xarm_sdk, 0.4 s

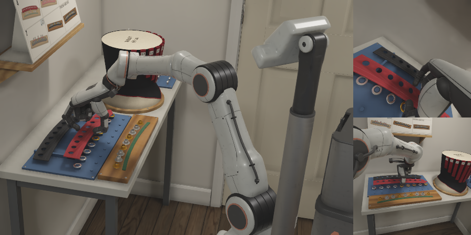R 738 -196 31, 1 0 -100, 96 28 1, 26, tips 24 33 156, 24 98 156, 9 61 93, -14 58 83, -30 59 75. Base. Camera -259 1199 955, 38 -81 -45, -89 -45 6
arm.set_servo_cartesian([737.7, -196.0, 31.4, 179.6, 0.0, 106.1])
arm.set_gripper_position(162)
arm.move_thumb(23.9, 32.5, 155.8)
arm.move_index(23.9, 98.2, 156.2)
arm.move_middle(8.8, 61.3, 92.7)
arm.move_ring(-14.1, 57.9, 83.0)
arm.move_little(-30.4, 58.6, 74.8)
base.move(0.0, 0.0, 0.0)

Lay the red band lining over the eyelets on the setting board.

arm.set_servo_cartesian([662.3, -222.1, 30.5, 179.8, -0.3, 106.2])
arm.set_gripper_position(75)
arm.move_thumb(24.3, 43.1, 152.7)
arm.move_index(25.6, 87.6, 152.1)
arm.move_middle(8.8, 63.7, 89.7)
arm.move_ring(-14.3, 60.2, 79.9)
arm.move_little(-30.2, 59.1, 72.8)
base.move(0.0, -0.1, 0.0)
